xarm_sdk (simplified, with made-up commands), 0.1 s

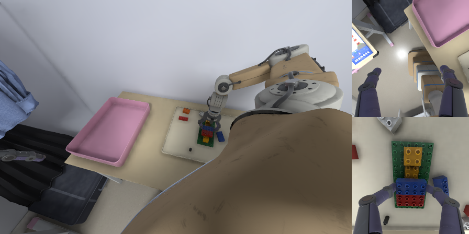R 214 -472 789, 0 0 -100, -87 -50 1, 57, tips 0 -35 145, 0 38 145. L 400 195 1090, 0 0 -100, 0 -100 0, 126, tips 0 75 146, 0 -74 147. Base. Head -45 51. Camera 72 -55 1391, 44 -44 -78, -71 -71 0
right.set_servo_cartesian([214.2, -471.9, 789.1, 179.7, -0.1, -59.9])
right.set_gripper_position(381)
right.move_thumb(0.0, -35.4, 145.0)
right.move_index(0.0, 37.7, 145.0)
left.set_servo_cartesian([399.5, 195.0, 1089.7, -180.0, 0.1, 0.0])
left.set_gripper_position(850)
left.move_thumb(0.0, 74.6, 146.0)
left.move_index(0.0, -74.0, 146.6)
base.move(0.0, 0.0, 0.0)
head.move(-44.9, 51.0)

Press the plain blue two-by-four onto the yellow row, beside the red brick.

right.set_servo_cartesian([213.3, -471.9, 778.2, 179.6, 0.1, -59.8])
right.set_gripper_position(279)
right.move_thumb(0.0, -4.4, 134.8)
right.move_index(0.0, -8.7, 127.9)
left.set_servo_cartesian([399.4, 195.5, 1089.6, -179.9, 0.2, 0.0])
